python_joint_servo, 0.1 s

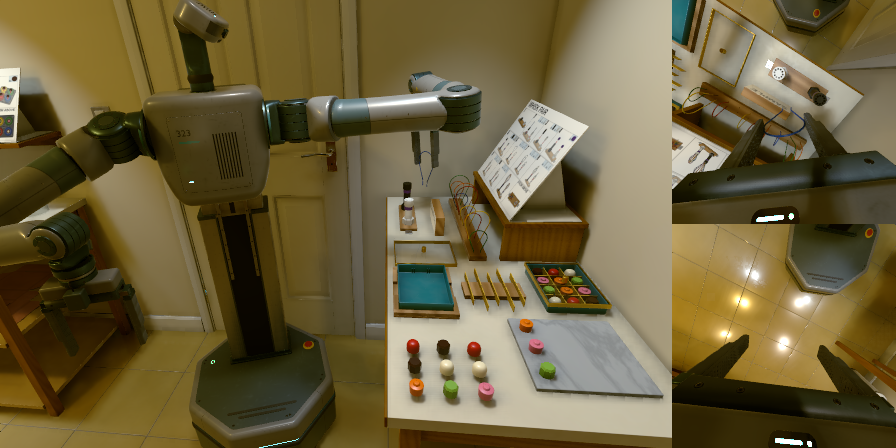R joints 61 50 -68 128 -106 100 -107, 465 -236 78, 0 0 -100, 0 100 0, 128. L joints 97 58 79 120 -91 -98 -67, -44 681 218, 8 8 -99, -93 -36 -10, 73. Torso joints 730. Base. Camera 1152 160 635, -88 14 -45, 18 98 -6
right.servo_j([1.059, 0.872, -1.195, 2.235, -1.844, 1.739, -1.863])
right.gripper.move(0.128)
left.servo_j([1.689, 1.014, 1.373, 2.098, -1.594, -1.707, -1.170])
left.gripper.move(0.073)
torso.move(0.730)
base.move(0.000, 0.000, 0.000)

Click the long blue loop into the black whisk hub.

left.servo_j([1.708, 1.109, 1.353, 2.107, -1.612, -1.717, -1.485])
left.gripper.move(0.063)
